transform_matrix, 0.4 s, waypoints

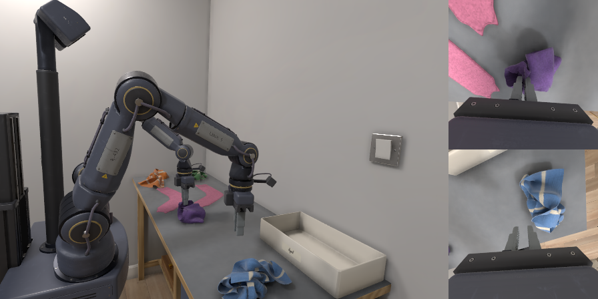R 456 -295 896, 0 0 -100, -26 -96 0, 18. L 439 155 828, 1 -6 -100, 7 -100 6, 5. Base. Camera 95 -906 1231, 44 89 -14, 90 -44 4
right matrix: 0.965 -0.262 -0.003 0.456 -0.262 -0.965 0.003 -0.295 -0.003 -0.002 -1.000 0.896; gripper: 0.018
left matrix: 0.998 0.065 0.008 0.439 0.065 -0.996 -0.062 0.155 0.004 0.062 -0.998 0.828; gripper: 0.005
base: 0.000 0.000 0.000

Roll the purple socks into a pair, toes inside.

right matrix: 0.965 -0.263 -0.002 0.456 -0.263 -0.965 0.004 -0.295 -0.003 -0.003 -1.000 0.897
left matrix: 0.995 0.098 0.017 0.442 0.099 -0.984 -0.150 0.146 0.002 0.151 -0.989 0.886; gripper: 0.000
base: 0.000 0.000 -0.001
